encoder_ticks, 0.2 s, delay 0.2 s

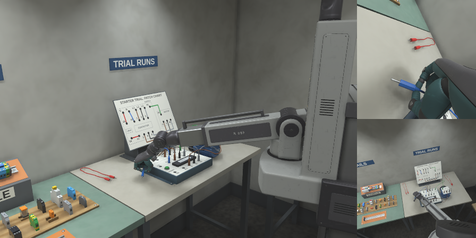R joints -7 78 97 -13 -41 -1, 724 65 25, 4 -22 -98, 98 19 0, 0, tips 18 39 104, 21 51 102, 6 33 79, -8 30 72, -17 31 64. Torso joints 704. Base. Camera -13 1204 667, 41 -87 -26, -91 -42 -1
1964,2935,97,1905,1587,2039,0,18,39,104,21,51,102,6,33,79,-8,30,72,-17,31,64,704,0,0,2048

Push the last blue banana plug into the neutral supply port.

1964,2950,95,1910,1572,2033,0,18,42,102,21,48,100,6,33,76,-8,29,69,-16,31,62,704,0,0,2048
